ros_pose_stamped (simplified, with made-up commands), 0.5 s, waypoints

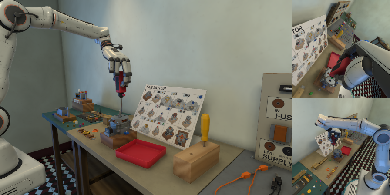R 573 -133 289, -3 -3 -100, -20 -98 3, 35, tips 22 38 176, 34 95 178, 9 95 178, -15 61 79, -32 60 72. Base. Camera -80 -742 366, 81 56 -17, 57 -82 -1
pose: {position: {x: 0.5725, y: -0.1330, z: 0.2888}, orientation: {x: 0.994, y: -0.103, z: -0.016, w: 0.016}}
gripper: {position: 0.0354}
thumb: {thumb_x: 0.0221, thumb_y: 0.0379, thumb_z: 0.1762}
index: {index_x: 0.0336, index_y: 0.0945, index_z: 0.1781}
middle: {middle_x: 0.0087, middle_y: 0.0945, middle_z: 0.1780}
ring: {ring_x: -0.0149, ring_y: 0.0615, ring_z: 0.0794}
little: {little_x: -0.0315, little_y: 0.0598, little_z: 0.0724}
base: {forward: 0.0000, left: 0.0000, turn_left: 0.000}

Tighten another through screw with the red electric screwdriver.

pose: {position: {x: 0.5716, y: -0.1322, z: 0.2851}, orientation: {x: 0.994, y: -0.105, z: -0.017, w: 0.014}}
gripper: {position: 0.0201}
thumb: {thumb_x: 0.0240, thumb_y: 0.0766, thumb_z: 0.1624}
index: {index_x: 0.0312, index_y: 0.0746, index_z: 0.1721}
middle: {middle_x: 0.0079, middle_y: 0.0756, middle_z: 0.1703}
ring: {ring_x: -0.0151, ring_y: 0.0617, ring_z: 0.0791}
little: {little_x: -0.0308, little_y: 0.0597, little_z: 0.0725}
base: {forward: -0.0001, left: -0.0002, turn_left: 0.000}
